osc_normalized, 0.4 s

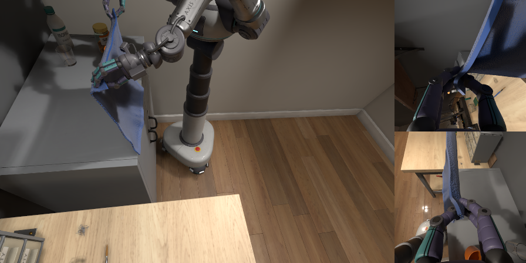R 340 -117 1187, 63 37 -68, 64 -75 18, 0, tips 0 -2 97, 8 4 98, -8 4 98. L 539 85 1187, 86 -41 -32, -29 13 -95, 0, tips 0 4 97, 8 -5 98, -8 -3 98. Camera 676 415 1480, -50 -28 -82, -61 79 10

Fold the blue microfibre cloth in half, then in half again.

[0.241, -0.244, -0.132, -0.003, -0.138, -0.004, 1.00, 0.000, 0.000, 0.000, 0.000, 0.000, 0.000, 0.000, 0.000, 0.000, 0.229, -0.232, -0.133, -0.049, -0.113, 0.077, 1.00, 0.000, 0.000, 0.000, 0.000, 0.000, 0.000, 0.000, 0.000, 0.000]
